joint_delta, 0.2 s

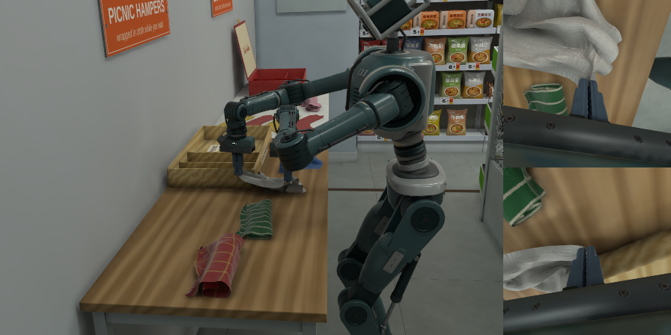R joints 75 4 -80 64 73 -90 -19, 523 20 86, 1 1 -100, 98 -20 0, 2. L joints 67 29 -82 117 70 -96 -15, 352 62 82, 1 0 -100, -98 20 -1, 2. Torso joints 418. Base. Camera 226 1697 706, 14 -93 -34, -99 -13 -4

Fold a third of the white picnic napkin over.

R513545523573504467601498 L536500516519536475437503
